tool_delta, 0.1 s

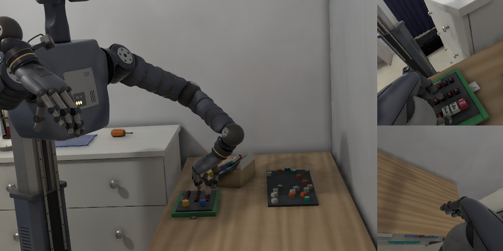R -286 234 1178, 0 100 0, 85 0 -52, 96, tips 15 -12 123, 21 106 124, 4 106 125, -13 107 122, -28 104 102. L 14 619 1919, 3 97 22, 100 0 -10, 19, tips 15 -23 124, 15 -71 125, 6 -43 72, -10 -41 64, -21 -39 58. Base. Camera 675, -2 21 98, 100 7 0

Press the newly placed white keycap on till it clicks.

R500500500 L500487497500490500501t500500500i500500500m500500501r500500502l500500501 B500500500
